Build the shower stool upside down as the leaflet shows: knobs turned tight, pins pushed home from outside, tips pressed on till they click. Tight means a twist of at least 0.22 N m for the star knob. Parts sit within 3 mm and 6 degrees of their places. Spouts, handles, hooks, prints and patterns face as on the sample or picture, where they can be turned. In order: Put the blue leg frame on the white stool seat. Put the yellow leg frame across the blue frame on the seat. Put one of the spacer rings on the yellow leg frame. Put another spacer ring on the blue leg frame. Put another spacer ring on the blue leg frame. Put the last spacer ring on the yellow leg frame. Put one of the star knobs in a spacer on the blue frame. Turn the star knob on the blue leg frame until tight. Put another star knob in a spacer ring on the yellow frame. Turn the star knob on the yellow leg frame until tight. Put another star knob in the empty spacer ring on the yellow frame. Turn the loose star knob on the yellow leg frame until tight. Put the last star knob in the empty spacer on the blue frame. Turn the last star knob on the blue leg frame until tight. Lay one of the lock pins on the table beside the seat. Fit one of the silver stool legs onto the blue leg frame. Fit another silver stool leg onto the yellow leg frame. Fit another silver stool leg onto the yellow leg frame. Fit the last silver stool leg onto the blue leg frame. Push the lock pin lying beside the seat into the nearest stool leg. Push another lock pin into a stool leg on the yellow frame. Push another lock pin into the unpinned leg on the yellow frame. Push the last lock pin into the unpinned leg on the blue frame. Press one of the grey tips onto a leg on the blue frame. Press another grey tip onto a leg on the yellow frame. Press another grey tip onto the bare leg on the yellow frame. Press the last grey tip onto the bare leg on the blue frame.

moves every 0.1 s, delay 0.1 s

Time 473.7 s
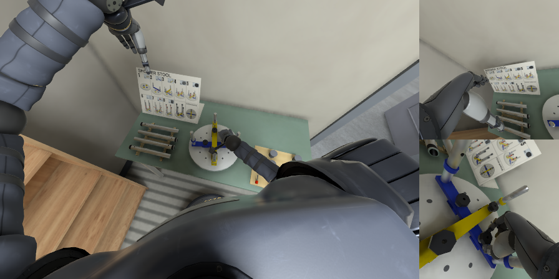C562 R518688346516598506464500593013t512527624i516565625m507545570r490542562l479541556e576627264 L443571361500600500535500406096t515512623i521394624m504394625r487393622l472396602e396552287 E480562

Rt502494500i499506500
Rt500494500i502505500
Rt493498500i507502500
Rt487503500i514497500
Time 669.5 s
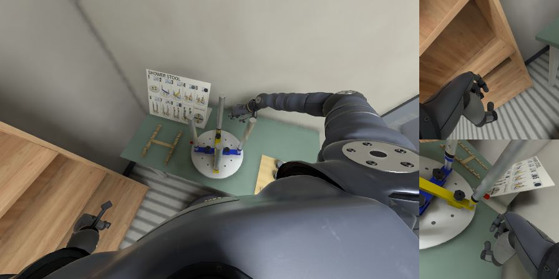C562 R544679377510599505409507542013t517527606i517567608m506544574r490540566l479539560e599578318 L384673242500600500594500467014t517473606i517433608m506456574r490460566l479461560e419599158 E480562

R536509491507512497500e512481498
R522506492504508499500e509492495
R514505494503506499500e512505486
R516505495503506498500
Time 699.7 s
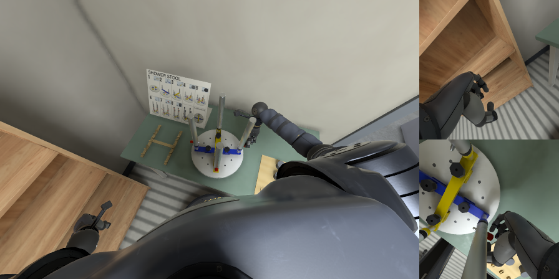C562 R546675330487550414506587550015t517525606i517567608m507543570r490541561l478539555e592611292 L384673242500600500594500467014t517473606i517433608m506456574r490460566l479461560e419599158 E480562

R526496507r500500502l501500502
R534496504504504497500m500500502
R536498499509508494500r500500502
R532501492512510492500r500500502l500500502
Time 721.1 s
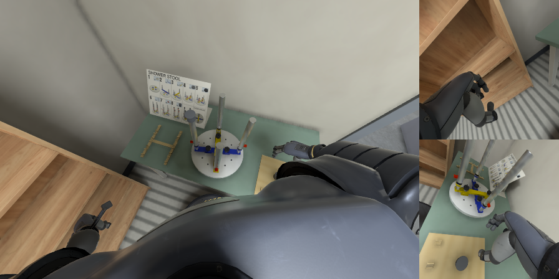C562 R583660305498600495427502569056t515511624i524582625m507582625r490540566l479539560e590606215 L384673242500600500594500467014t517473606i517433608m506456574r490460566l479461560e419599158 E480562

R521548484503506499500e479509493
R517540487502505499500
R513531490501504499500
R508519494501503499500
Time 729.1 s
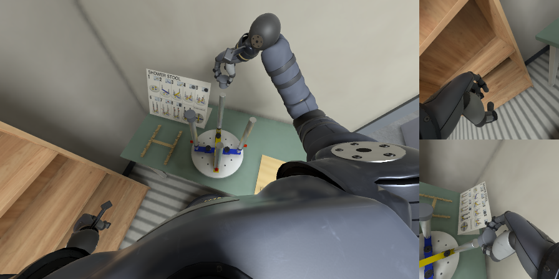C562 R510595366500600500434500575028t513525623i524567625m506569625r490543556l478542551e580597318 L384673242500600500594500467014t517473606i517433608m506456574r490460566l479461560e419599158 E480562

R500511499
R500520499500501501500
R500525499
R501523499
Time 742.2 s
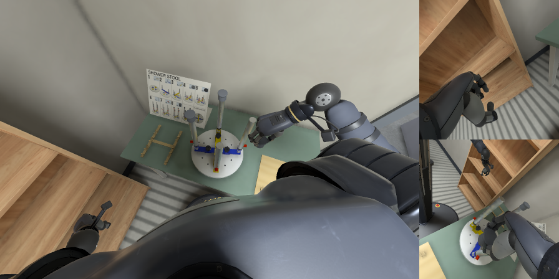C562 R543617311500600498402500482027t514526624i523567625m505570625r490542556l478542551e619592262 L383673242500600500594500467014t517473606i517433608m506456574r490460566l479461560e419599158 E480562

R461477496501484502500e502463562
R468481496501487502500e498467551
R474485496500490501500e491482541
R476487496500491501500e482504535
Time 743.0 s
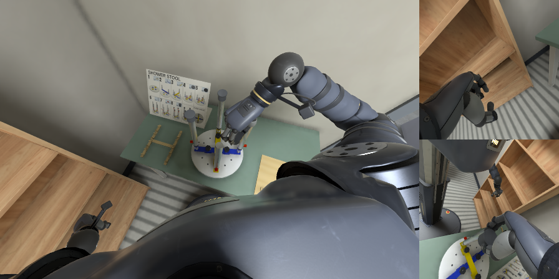C562 R515599305499600499417499444027t514526624i523567625m505570625r490542556l478542551e601588309 L383673242500600500594500467014t517473606i517433608m506456574r490460566l479461560e419599158 E480562

R470484494501488500500
R483491496501493500500
R495497497
hold
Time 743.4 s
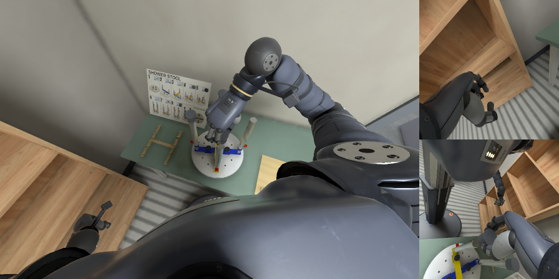C562 R507595303500600501424501435027t514526624i523567625m505570625r490542556l478542551e589590319 L384673242500600500594500467014t517473606i517433608m506456574r490460566l479461560e420599158 E480562

hold
hold
hold
hold
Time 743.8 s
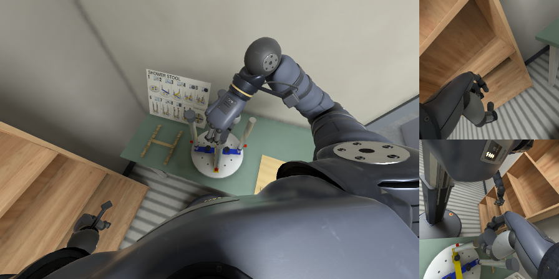C562 R507595303500600501424500435027t514526624i523567625m505570625r490542556l478542551e588590319 L384673242500600500594500467014t517473606i517433608m506456574r490460566l479461560e419599158 E480562

hold
hold
R499511501499500500500
R498521502
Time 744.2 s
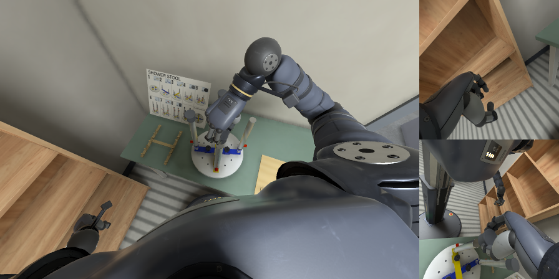C562 R507596304500600500424500435027t514526624i523567625m505570625r490542556l478542551e589591318 L383673242500600500594500467014t517473606i517433608m506456574r490460566l479461560e419599158 E480562

R498524501
R499522500
R500518500
R501512500
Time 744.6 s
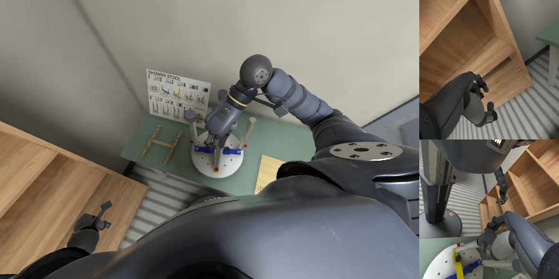C562 R506605304500600500424500435027t514526624i523567625m505570625r490542556l478542551e591594314 L384673242500600500594500467014t517473606i517433608m506456574r490460566l479461560e419599158 E480562

R500509500
R500508500
R500506500
hold
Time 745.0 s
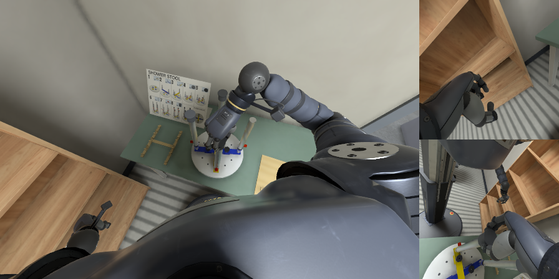C562 R506608304500600500424500435027t514526624i523567625m505570625r490542556l478542551e592595312 L384673242500600500594500467014t517473606i517433608m506456574r490460566l479461560e419599158 E480562

hold
hold
R500507500500499500500
R499513500
R499514499
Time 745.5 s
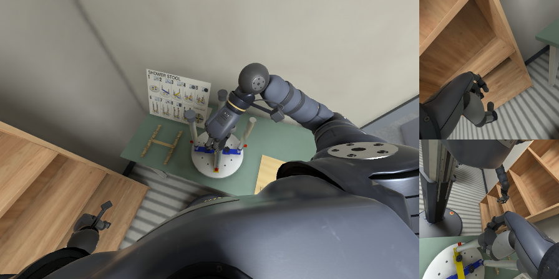C562 R506610304500600500425500434027t514526624i523567625m505570625r490542556l478542551e592596311 L384673242500600500594500467014t517473606i517433608m506456574r490460566l479461560e419599158 E480562

R500513500
R500513501
R500516501
R500516501t506540482i497479492m500479492
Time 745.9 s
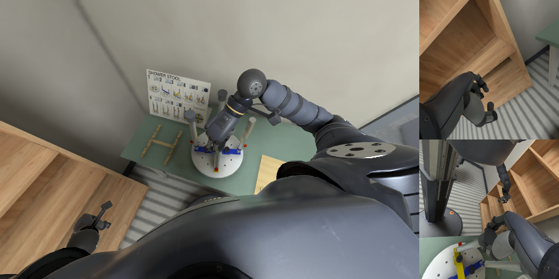C562 R506613304499600500425500434027t514526624i523566625m505570624r490542556l478542551e593597310 L383673242500600500594500467014t517473606i517433608m506456574r490460566l479461560e419599158 E480562

R501517501
hold
hold
hold
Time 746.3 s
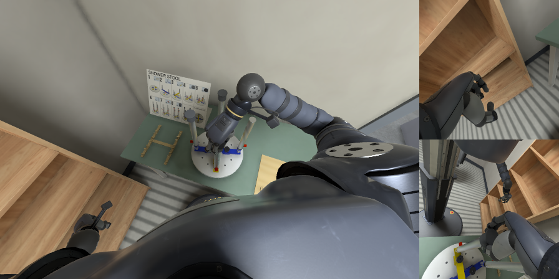C562 R506615304499600500425499434027t514525624i522565624m506569624r490542556l478542551e594597310 L383673243500600500594500467014t517473606i517433608m506456574r490460566l479461560e419599158 E480562

R500506501t502522493i499490497m500490497
R500500500t499500500i500499500m500499500
R500500500t500499500i500501500m500501500
R500500500t500498500i500503500m500503500
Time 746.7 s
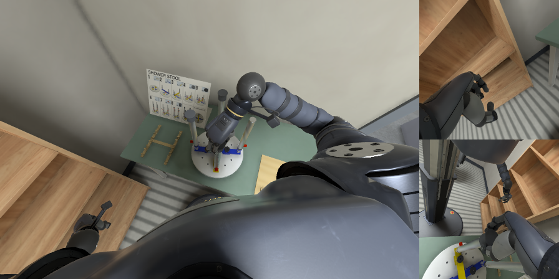C562 R506614303500600500425500434031t514522624i523566625m506570624r490542556l478542551e594597309 L384673242500600500594500467014t517473606i517433608m506456574r490460566l479461560e419599158 E480562

Rt500498499i500504500m500504500
R500500500t500492499i500509500m500509500r500499502l500499501
Rt501488500i500513501m500512501r501497503l501497503
Rt501491501i501511501m500508501r500499506l501498505
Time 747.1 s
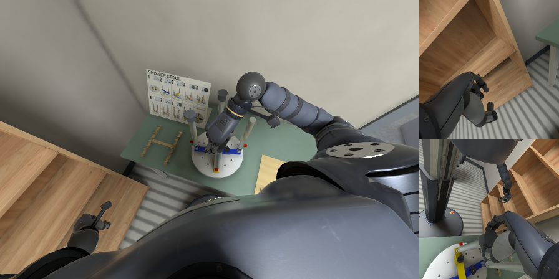C562 R506614303500600500425500434047t514515623i523576625m506579624r490541558l478540552e593597310 L384673242500600500594500467014t517473606i517433608m506456574r490460566l479461560e419599158 E480562

Rr500499504
Rr500500503l500500502
R500498499r500500502l500500502
R500485499t500501500r500500502
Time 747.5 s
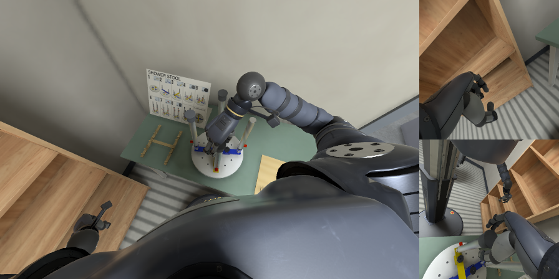C562 R506613303500600500425500434056t515511624i524582626m506582625r490540562l478539556e593596310 L384673242500600500594500467014t517473606i517433608m506456574r490460566l479461560e419599158 E480562

R501472501500500501500r500500502
R507463507500502505500r500500502l501500502e504488507
R514462512498504509500r500500502
R522471517497505514500
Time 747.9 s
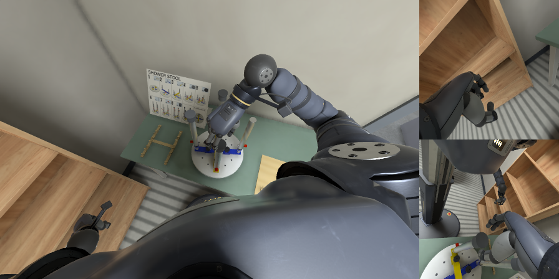C562 R509599306493600499423494436056t515511624i524582626m506582625r490540565l479539559e596591312 L384673242500600500594500467014t517473606i517433608m506456574r490460566l479461560e420599158 E480562

R527483519497507516500r500500501l500500501
R529494516498509514500e548477457
R527500513498509511500e540479457
R526505509498509509500e525498456
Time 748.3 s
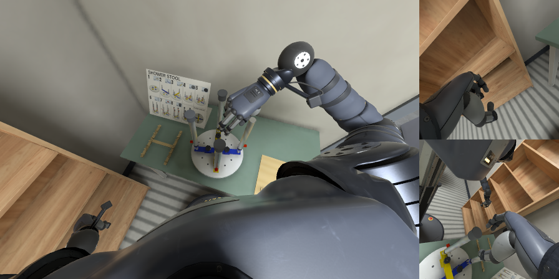C562 R517594312474597498420477445056t515511624i524582626m506582625r490540566l479539559e610586301 L383673242500600500594500467014t517473606i517433608m506456574r490460566l479461560e419599158 E480562

R527511505498511506500e509524453
R529517501498512503500e497539449
R533522498498514502500e493536444
R539529495497517500500e492529435
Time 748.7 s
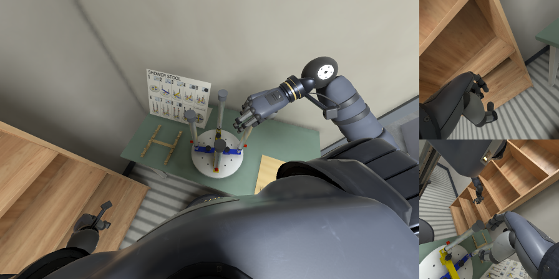C562 R531599314464593500413467462056t515511624i524582626m506582625r490540566l479539560e615596274 L384673242500600500594500467014t517473606i517433608m506456574r490460566l479461560e419599158 E480562

R542535491497518498500e490522431
R542537489497519496500
R541538488496519495500
R540539488495519495500
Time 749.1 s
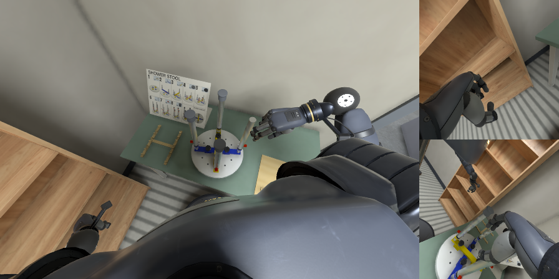C562 R547612311468594505406469485056t515511624i524582626m506582625r490540566l479539560e612602252 L383673242500600500594500467014t517473606i517433608m506456574r490460566l479461560e419599158 E480562

R540540488496519495500e476505449
R540539488496518495500e474505455
R539539488496518495500
R539539488496518495500
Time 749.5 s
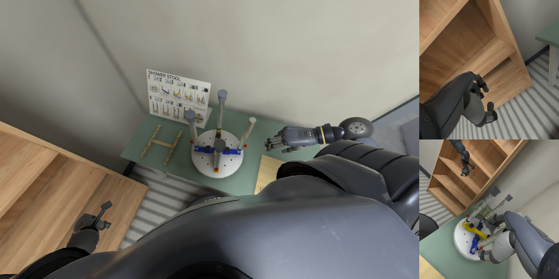C562 R567630306476597507405475517056t515511624i524582626m506582625r490540566l479539560e600605225 L384673242500600500594500467014t517473606i517433608m506456574r490460566l479461560e419599158 E480562

R540538488496518496500
R540538489496519496500
R539538489496519495500
R539538489497518495500
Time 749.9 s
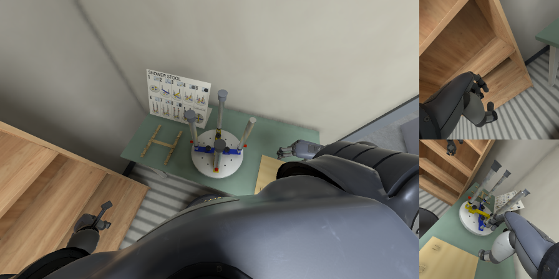C562 R584646301484598507412483544056t515511624i524582626m506582625r490540566l479539560e593604215 L384673242500600500594500467014t517473606i517433608m506456574r490460566l479461560e419599158 E480562

R539538488497518496500
R540538489496518496500e492501493
R540537489496519495500e496500496
R540538489496519495500
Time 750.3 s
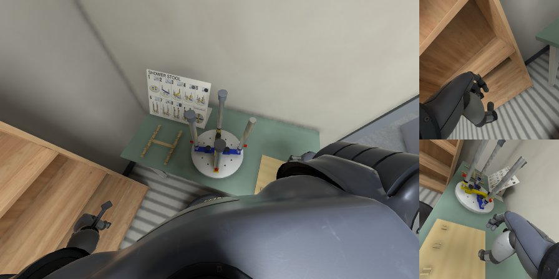C562 R602662296491599505426490567056t515511624i524582626m506582625r490540566l479539560e589605213 L384673242500600500594500467014t517473606i517433608m506456574r490460566l479461560e419599158 E480562

R539537489497518495500
R537536490497517496500
R533532491497515496500
R527525493497512496500
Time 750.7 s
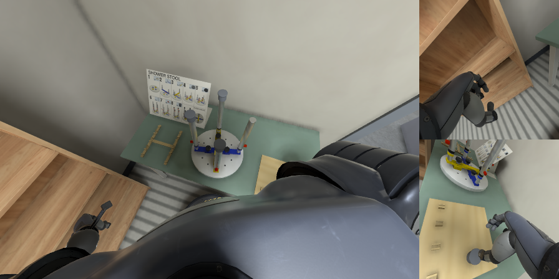C562 R618677291497600501445497584056t515511624i524582626m506582625r490540566l479539560e587608215 L384673242500600500594500467014t517473606i517433608m506456574r490460566l479461560e419599158 E480562

R518517496498508497500
R508508498499504499500
hold
hold
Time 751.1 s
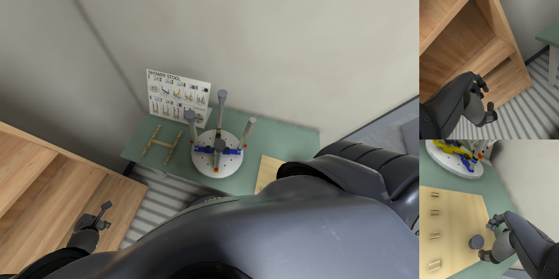C562 R623681290500600500452500588056t515511624i524582626m506582625r490540566l479539560e587609216 L383673242500600500594500467014t517473606i517433608m506456574r490460566l479461560e419599158 E480562

hold
hold
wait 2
R500512499
R499523498501500499500
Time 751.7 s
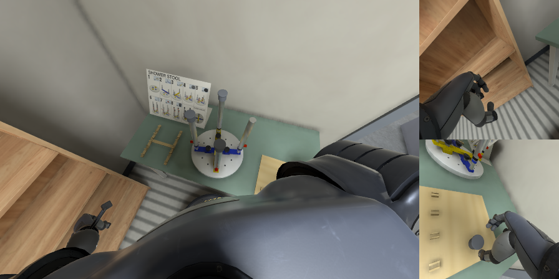C562 R623683290500600500451500587056t515511624i524582626m506582625r490540566l479539560e587609217 L384673242500600500594500467014t517473606i517433608m506456574r490460566l479461560e419599158 E480562

R499529499
R500529499
R500525500
R500520500
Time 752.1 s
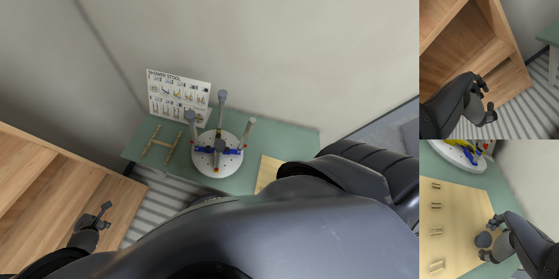C562 R622694290500600501451500587056t515511624i524582626m506582625r490540566l479539560e586613221 L384673242500600500594500467014t517473606i517433608m506456574r490460566l479461560e419599158 E480562

R500511500
R500504500
hold
hold
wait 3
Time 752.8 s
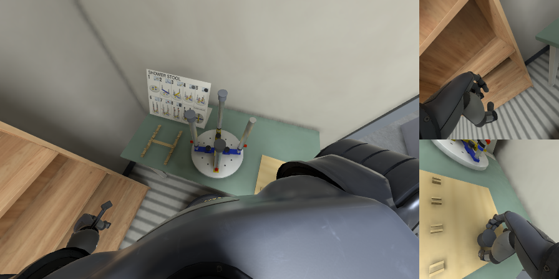C562 R622697290501600500451500587056t515511624i524582626m506582625r490540566l479539560e586614223 L384673242500600500594500467014t517473606i517433608m506456574r490460566l479461560e419599158 E480562

Rt500505500i500495500m500495500
hold
Rt500505500i500495500m500495500
Rt500504500i500494500m500495500
Rt500504500i500494500m500495500
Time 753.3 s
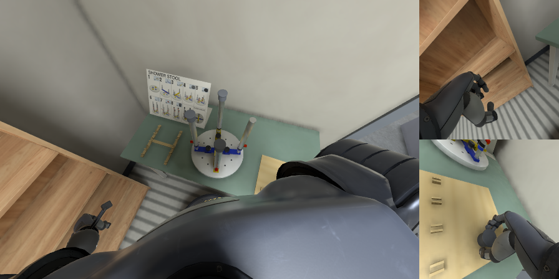C562 R622697290501600500451500587044t515517624i524575626m506576625r490540566l479539560e586614223 L384673242500600500594500467014t517473606i517433608m506456574r490460566l479461560e419599158 E480562

Rt500504500i500494500m500495500
Rt500504500i500494500m500495500
Rt500504500i500494500m500495500
Rt500501500i500494500m500495500
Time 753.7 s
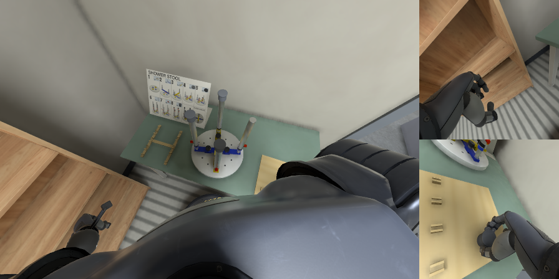C562 R622697290501600500451500587035t515520624i524569626m506571625r490540566l479539560e586614223 L384673242500600500594500467014t517473606i517433608m506456574r490460566l479461560e419599158 E480562

Rt500508499i499496499m500497499
Rt502526493i498489496m500490496r500500498l500501498
Rt504541484i497482493m500484493r500500497l501500497
Rt505542482i498479492m499481492l501500497
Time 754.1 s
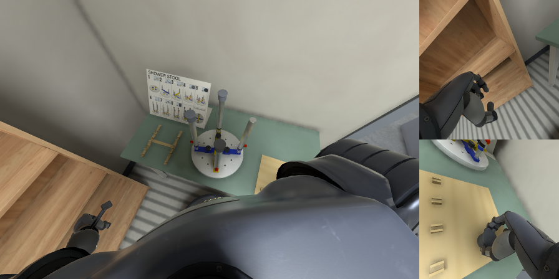C562 R622697290501600500451500587028t515524624i523566625m506569625r490540564l479539558e586614223 L384673242500600500594500467014t517473606i517433608m506456574r490460566l479461560e419599158 E480562

Rt505541482i497477492m499479491r500500497l501501497
Rr500500497l501500498
Rl500500498
Ri498476491r500500497l500500498
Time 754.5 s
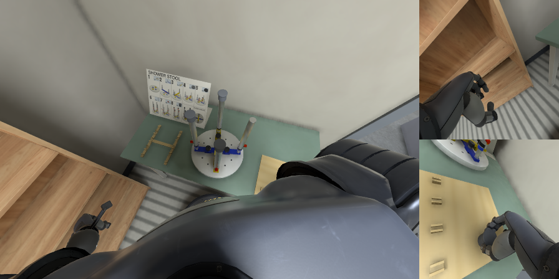C562 R622697290501600500451500587027t516525624i522567625m505569625r490540561l479540555e586614223 L384673242500600500594500467014t517473606i517433608m506456574r490460566l479461560e419599158 E480562

R500494500
R500480500t504540482r500501497l500501498
R497468503
R492462507500499500500
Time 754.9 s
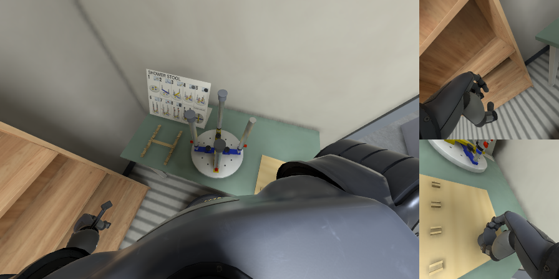C562 R622691290501600500451500587027t515525624i524566625m505569625r490541558l479540553e586613220 L383673242500600500594500467014t517473606i517433608m506456574r490460566l479461560e419599158 E480562

R486461515500498500500r500501498l500501499
R480462523501496500500
R475463529501495499500
R472465531501495499500r499502499l500501499
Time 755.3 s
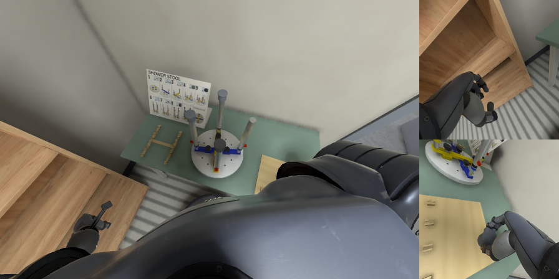C562 R614672299502600501447500585027t515525624i524566625m505569625r490542556l478541551e587608215 L384673242500600500594500467014t517473606i517433608m506456574r490460566l479461560e419599158 E480562

R471465531501495500500
R472465531501495500500
R472465531501495499500e511502514
R472465531501495499500e512504518
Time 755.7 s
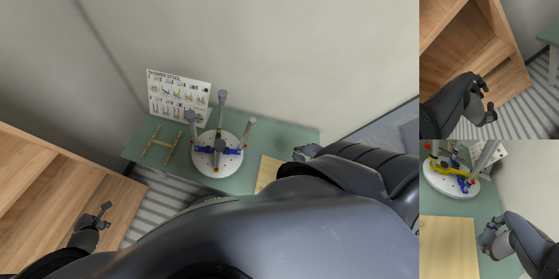C562 R603659310503600502442500581027t515525624i524566625m505569625r490543556l478542551e591607217 L384673242500600500594500467014t517473606i517433608m506456574r490460566l479461560e419599158 E480562

R472465532501495499500
R472465531501495500500
R472465531502495500500
R472464531502494499500
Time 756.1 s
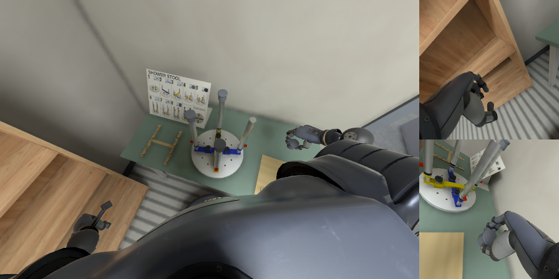C562 R589641325504600505435499576027t515525624i524566625m505569625r490543556l478542551e599609230 L384673242500600500594500467014t517473606i517433608m506456574r490460566l479461560e419599158 E480562

R471464531501494499500
R471464530501495499500
R469464528501494500500
R468464524500492500500
